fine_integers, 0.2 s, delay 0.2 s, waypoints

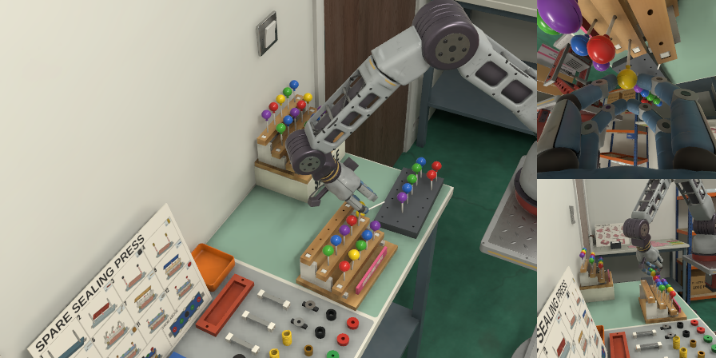R 635 238 156, -38 -45 -81, 83 -55 -8, 21, tips 18 -17 147, 18 20 147, -18 6 146, -18 -6 146. Base. Camera 158 1352 1350, 41 -61 -68, -86 -51 -7
63511,23806,15606,24396,13510,-8480,2124,1829,-1741,14673,1842,1983,14654,-1842,626,14586,-1842,-606,14596,0,0,0

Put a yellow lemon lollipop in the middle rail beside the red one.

63361,24143,15313,24113,13295,-8283,2211,1829,-1829,14671,1842,2083,14654,-1842,726,14586,-1842,-706,14596,-4,31,1
